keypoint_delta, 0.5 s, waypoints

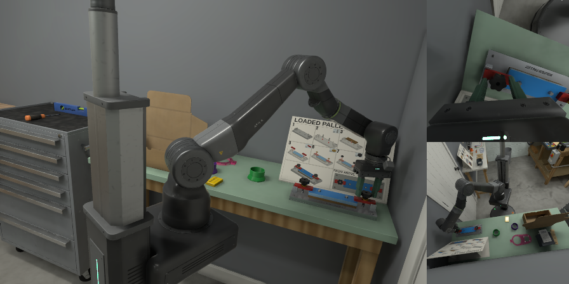R 586 451 924, 0 100 0, -100 0 -2, 47. Base. Camera 1382, 2 30 95, 100 -7 0

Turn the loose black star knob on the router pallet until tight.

R500500499476501525526501477 B500500500
